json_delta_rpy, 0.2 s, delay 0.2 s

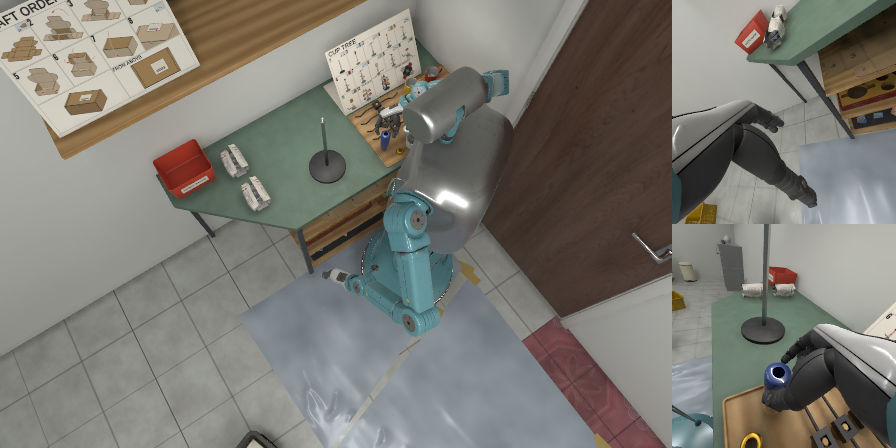R 294 -261 897, -14 51 -85, 96 27 0, 33, tips 15 14 124, 15 80 125, 6 44 74. L 189 360 800, 0 0 -100, -100 0 0, 96, tips 15 12 123, 21 -106 124, 4 -106 125. Base. Camera -52 740 2586, 19 -31 -93, -89 -46 -3

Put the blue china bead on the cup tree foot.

{"right": {"grip": 0.27, "thumb": {"thumb_x": 0.0, "thumb_y": 6.3, "thumb_z": 0.0}, "index": {"index_x": 0.0, "index_y": -5.5, "index_z": 0.0}}}
